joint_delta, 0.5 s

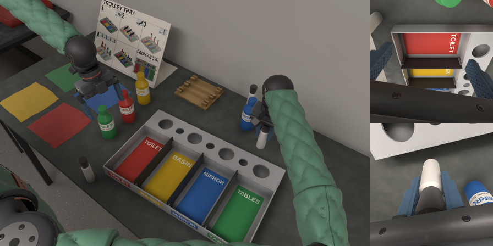R joints 88 59 -87 100 88 -91 35, 794 -393 139, 0 0 -100, -10 100 0, 29. L joints 122 43 -114 138 104 -61 -10, 505 63 221, 2 -21 -98, 99 -13 5, 110. Torso joints 609. Base. Camera 121 -577 922, 52 41 -75, 62 -79 0

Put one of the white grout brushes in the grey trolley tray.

R506548492607508501559471 L501501503498504497497500 T497 B500500500
